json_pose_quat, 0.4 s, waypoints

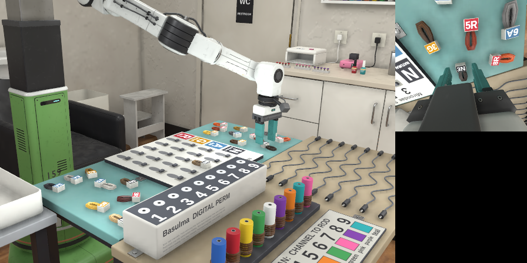R 828 302 30, 0 0 -100, 21 98 1, 50. Base. Camera 1502 -888 494, -60 73 -31, 77 64 2
{"arm": {"position": [0.828, 0.302, 0.030], "rotation": [0.001, 0.103, 0.995, 0.002], "gripper": 0.050}, "base": [0.000, 0.000, 0.000]}

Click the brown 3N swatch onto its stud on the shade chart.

{"arm": {"position": [0.827, 0.302, 0.014], "rotation": [0.002, 0.100, 0.995, 0.003], "gripper": 0.009}}
